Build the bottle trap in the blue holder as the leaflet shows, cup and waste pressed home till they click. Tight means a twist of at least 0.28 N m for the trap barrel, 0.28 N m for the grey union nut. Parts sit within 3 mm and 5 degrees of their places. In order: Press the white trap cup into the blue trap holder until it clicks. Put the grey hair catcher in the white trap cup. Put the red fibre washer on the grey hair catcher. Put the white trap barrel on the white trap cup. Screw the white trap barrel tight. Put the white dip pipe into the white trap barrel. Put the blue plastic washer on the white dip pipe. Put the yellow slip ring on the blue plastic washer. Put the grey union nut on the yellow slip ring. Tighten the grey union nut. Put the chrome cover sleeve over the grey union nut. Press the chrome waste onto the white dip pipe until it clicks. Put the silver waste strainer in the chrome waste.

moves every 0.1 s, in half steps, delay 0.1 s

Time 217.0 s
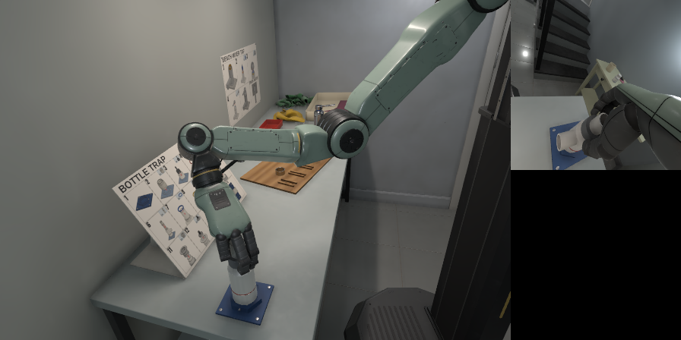C528 R479616376500600500544500410050t520521649i531590650m508590650r486549579e544569421

R500498500500514500500t500509498i499496499m500497498r500500498
R500500500500532500500t501514497i499494499m499494498r500500496
R500500500500556500500
R500500500500576500500t502513498i499494499m500494499r500500497
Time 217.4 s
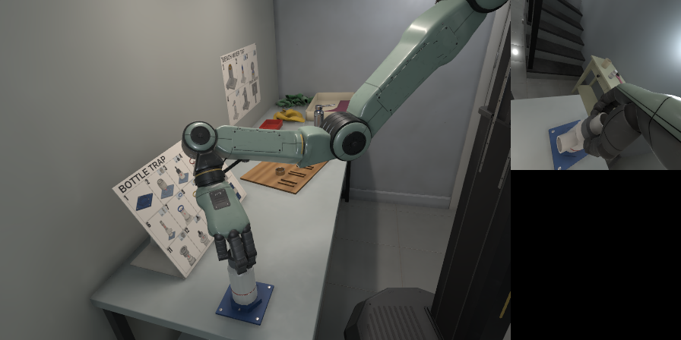C528 R479616376500600500533500405044t519524648i531587650m508588649r486549577e547572422

R502500501500584500500t501511498r500500497
R502500501499584502500t501510499m500495499r500500497
R501500498499580502500t501508499i500495499m500496499r500501497
R500500500500578500500t501507499i500496499r500501497
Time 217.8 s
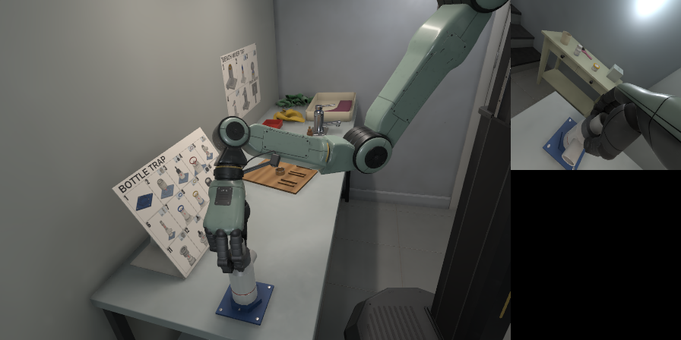C528 R479616376500600500472500404043t519524648i530587650m508587649r487549573e563584425

R502500501502574501500t502506499i500497500m500497500r500501497
R502500501502572501500r500501497
R500500500502572501500t501505500m500497500r500501498
R500500500502570501500i499497499m500498499r500501500
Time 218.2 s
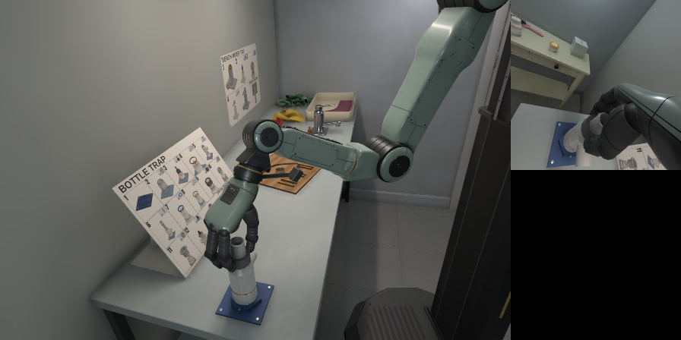C528 R479616376500600499424500435044t519524648i531587650m508588650r486550569e575591424

R502502501502570501500t501504499r500500502
R502502501502570501500t501503500i499498500m500499500r500499503
R500500500502570501500t501502500r500499503
R500500500502572501500t500505499i499496499m500497499
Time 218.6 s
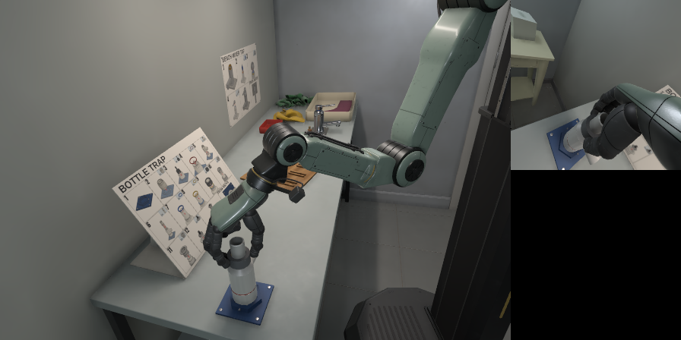C528 R479616377500600499401500484045t520524649i531588650m508588650r486550570e580592420

R500502500503572499500m500497499r500501500
R500500500503574499500t500503499i500498499m500498499r500500499
R500500500502578501500t500505500i500497500m500498500
R500500500500580500500t501509499i499495500m500496500r500500499
